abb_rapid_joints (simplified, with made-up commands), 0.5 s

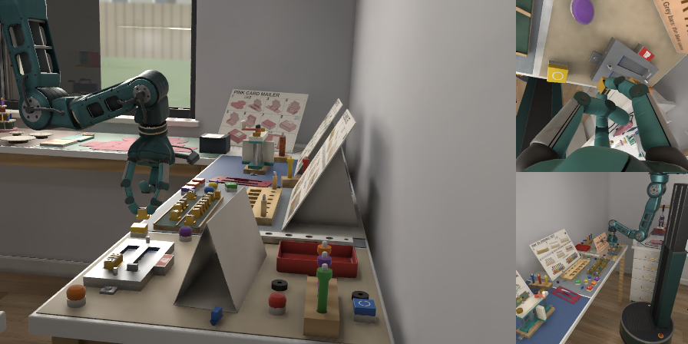R joints 34 6 104 17 -112 84, 341 -214 84, -15 -38 -91, -35 -84 41, 26, tips 0 30 107, 13 7 154, -16 9 156. Torso joints 831. Base. Camera 281 -1251 372, 27 94 -20, 96 -27 4
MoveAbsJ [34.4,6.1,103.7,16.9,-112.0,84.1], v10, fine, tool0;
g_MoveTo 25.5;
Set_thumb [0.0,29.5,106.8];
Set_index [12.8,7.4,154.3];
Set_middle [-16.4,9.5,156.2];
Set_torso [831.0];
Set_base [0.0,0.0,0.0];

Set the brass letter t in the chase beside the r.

MoveAbsJ [51.8,11.3,92.2,14.5,-110.2,64.8], v300, fine, tool0;
g_MoveTo 10.9;
Set_thumb [0.0,29.7,106.1];
Set_index [-0.5,-0.6,147.3];
Set_middle [-3.8,2.1,150.5];
